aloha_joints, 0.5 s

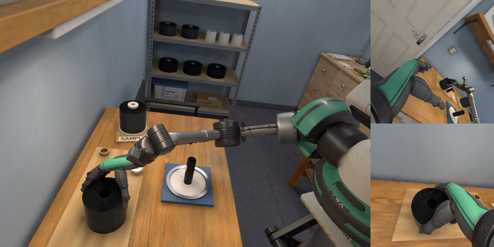R joints 69 29 -43 81 -150 76 -105, 710 -165 94, 25 37 -89, 83 -56 0, 96, tips 17 -14 121, 21 111 121, 4 107 125, -12 104 122, -28 102 104. L joints 12 29 46 129 92 -81 64, 418 304 268, 26 -96 -11, -96 -27 10, 96, tips 15 12 123, 21 -106 124, 4 -106 125, -13 -107 122, -28 -104 102. Torso joints 210. Base. Camera 663 275 639, -26 -79 -56, -97 23 12
[0.211, 0.503, 0.808, 2.259, 1.613, -1.415, 1.108, 1.00, 0.015, 0.012, 0.123, 0.021, -0.106, 0.124, 0.004, -0.106, 0.125, -0.013, -0.107, 0.122, -0.028, -0.104, 0.102, 1.207, 0.500, -0.753, 1.412, -2.612, 1.330, -1.839, 1.00, 0.017, -0.014, 0.121, 0.021, 0.111, 0.121, 0.004, 0.107, 0.125, -0.012, 0.104, 0.122, -0.028, 0.102, 0.104, 0.210, 0.000, 0.000, 0.000]

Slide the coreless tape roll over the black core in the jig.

[0.210, 0.502, 0.810, 2.260, 1.614, -1.416, 1.109, 1.00, 0.015, 0.012, 0.123, 0.021, -0.106, 0.124, 0.004, -0.106, 0.125, -0.013, -0.107, 0.122, -0.028, -0.104, 0.102, 1.240, 0.510, -0.745, 1.444, -2.578, 1.381, -1.853, 0.95, 0.014, 0.008, 0.125, 0.021, 0.093, 0.126, 0.004, 0.093, 0.126, -0.012, 0.098, 0.123, -0.028, 0.102, 0.104, 0.210, 0.000, 0.000, 0.000]
